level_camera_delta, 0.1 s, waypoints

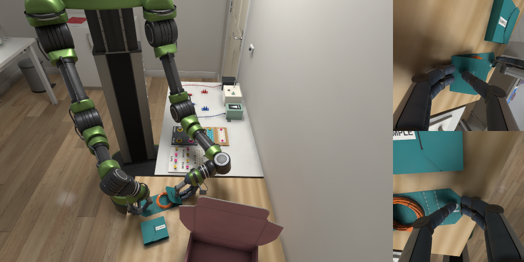R -207 912 489, -5 100 -2, -93 -5 -37, 8, tips 0 -13 146, 12 12 147, -12 12 147. L -42 903 554, -55 80 -22, -75 -60 -30, 11, tips 0 15 146, 12 -14 146, -12 -14 146. Base. Camera 1692, 2 68 73, 100 -3 0

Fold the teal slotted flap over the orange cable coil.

R501506501501500500507t500494501i500500500m500499499 L502500500502500493505t500503500i500498500m500498500 B500500500
